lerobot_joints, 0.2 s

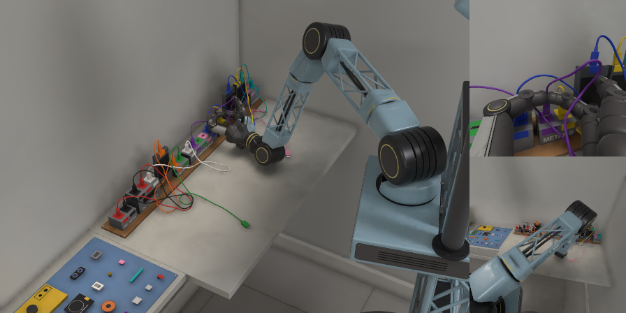R joints 55 75 19 101 -20 -85 77, 754 -503 912, 85 -51 10, -51 -86 -5, 0, tips 0 -12 159, 30 95 177, 0 7 162, -30 95 176. Torso joints 590. Base. Camera 122 1434 2290, 22 -76 -61, -96 -27 -2
{"j1.pos": 55.1, "j2.pos": 75.3, "j3.pos": 19.5, "j4.pos": 101.1, "j5.pos": -20.0, "j6.pos": -85.2, "j7.pos": 76.8, "grip.pos": 0, "thumb_x.pos": 0.0, "thumb_y.pos": -12.0, "thumb_z.pos": 159.2, "index_x.pos": 30.3, "index_y.pos": 94.7, "index_z.pos": 176.5, "middle_x.pos": 0.0, "middle_y.pos": 7.0, "middle_z.pos": 161.7, "ring_x.pos": -30.3, "ring_y.pos": 95.4, "ring_z.pos": 175.8, "t1.pos": 589.6, "forward.pos": 0.0, "left.pos": 0.0, "turn_left.pos": 0.0}

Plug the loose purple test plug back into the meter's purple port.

{"j1.pos": 55.0, "j2.pos": 75.6, "j3.pos": 19.4, "j4.pos": 100.5, "j5.pos": -20.2, "j6.pos": -84.9, "j7.pos": 76.9, "grip.pos": 0, "thumb_x.pos": 0.0, "thumb_y.pos": 4.6, "thumb_z.pos": 147.7, "index_x.pos": 30.3, "index_y.pos": 97.6, "index_z.pos": 174.6, "middle_x.pos": 0.0, "middle_y.pos": -18.5, "middle_z.pos": 142.2, "ring_x.pos": -30.3, "ring_y.pos": 97.3, "ring_z.pos": 174.8, "t1.pos": 589.6, "forward.pos": 0.0, "left.pos": 0.0, "turn_left.pos": 0.0}
